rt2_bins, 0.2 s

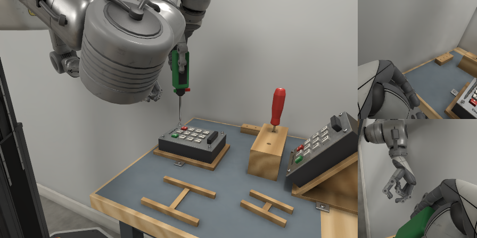R 473 -43 1118, 0 0 -100, -16 99 0, 36, tips 14 23 134, 24 75 136, 6 76 135, -12 75 131. L 399 77 980, 22 -69 -69, -92 -38 9, 3, tips 17 -36 122, 18 -65 124, 7 -47 81, -11 -44 71. Base. Camera 365 -743 1230, 15 92 -36, 99 -15 1

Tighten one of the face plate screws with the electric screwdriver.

0 127 128 127 128 128 128 204 127 128 128 128 128 128 128 128 128 128 128 128 128 128 128 128 128 128 246 128 128 128 128 128 128 128 128 128 128 128 128 128 128 128
